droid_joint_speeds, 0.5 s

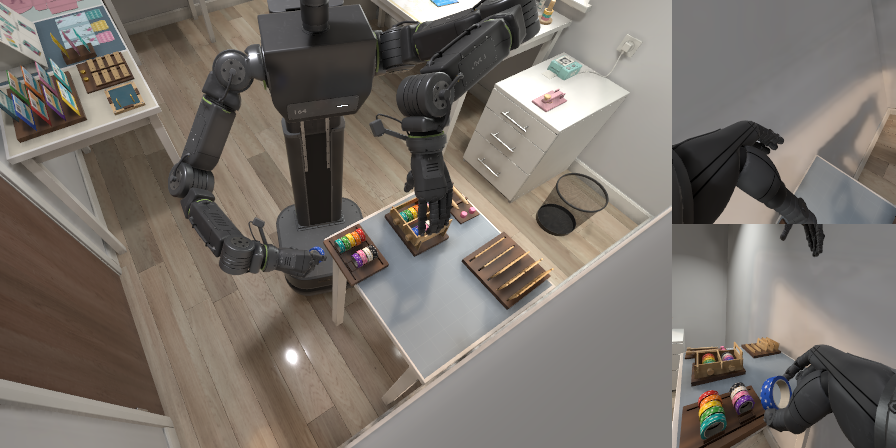R joints 32 37 -32 92 102 -68 -25, 484 -100 177, -34 55 -76, 57 77 30, 23, tips 13 15 104, 12 64 105, 5 38 53, -9 35 47, -18 35 43. L joints 133 30 -115 97 92 -67 66, 561 87 437, 0 1 -100, -100 0 0, 81, tips 13 10 103, 18 -89 104, 3 -90 105, -11 -90 102, -24 -88 86. Torso joints 780. Base. Camera 906 -144 986, -52 12 -84, 21 98 1

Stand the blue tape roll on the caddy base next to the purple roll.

[-0.09, -0.04, 0.04, -0.05, 0.09, 0.07, 0.12, 0.90, 0.000, 0.000, 0.000, 0.000, 0.000, 0.000, 0.000, 0.000, 0.000, 0.000, 0.000, 0.000, 0.000, 0.000, 0.000, -0.01, -0.04, 0.00, -0.02, 0.00, -0.01, 0.01, 0.00, 0.000, 0.000, 0.000, 0.000, 0.000, 0.000, 0.000, 0.000, 0.000, 0.000, 0.000, 0.000, 0.000, 0.000, 0.000, 0.000, 0.000, -0.004, -0.004]
